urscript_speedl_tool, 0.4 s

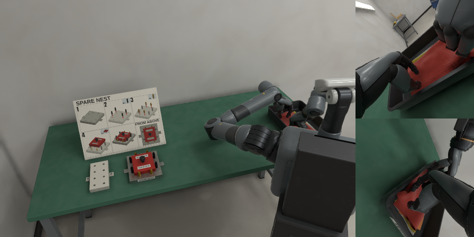R 573 905 1126, 32 95 2, -48 15 87, 17, tips 17 23 123, 26 69 125, 6 44 75, -13 40 67. L 540 909 1276, 8 100 4, -97 9 -24, 10, tips 16 -28 124, 25 -64 125, 6 -44 75, -13 -40 67. Base. Camera 1778, -3 58 82, 100 6 0

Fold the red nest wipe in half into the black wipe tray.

speedl(in_tool([-0.010, -0.007, -0.056, -0.05, 0.19, 0.08]), a=5) # right
rq_move(211) # right
set_thumb([0.000, 0.000, 0.000]) # right
set_index([0.000, 0.000, 0.000]) # right
set_middle([0.000, 0.000, 0.000]) # right
set_ring([0.000, 0.000, 0.000]) # right
speedl(in_tool([-0.001, -0.012, -0.058, -0.11, 0.01, 0.00]), a=5) # left
rq_move(229) # left
set_thumb([0.000, 0.000, 0.000]) # left
set_index([0.000, 0.000, 0.000]) # left
set_middle([0.000, 0.000, 0.000]) # left
set_ring([0.000, 0.000, 0.000]) # left
set_base([0.000, 0.000, 0.000])
